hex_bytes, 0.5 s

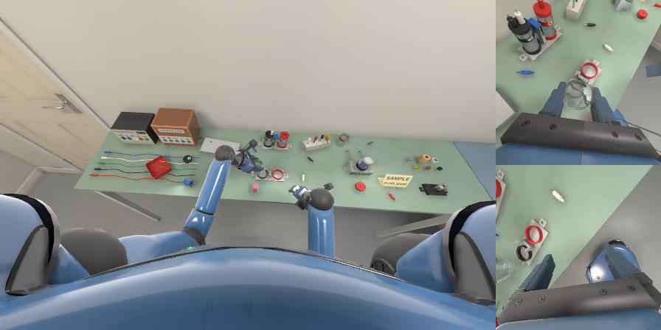R 233 730 256, 2 94 35, 68 25 -69, 94. L 48 698 413, 60 76 26, 40 0 -91, 47. Base. Camera 832, 0 86 51, 100 0 0

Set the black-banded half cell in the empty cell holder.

8008008008008008000008887FE8AB8008008009B5800800800
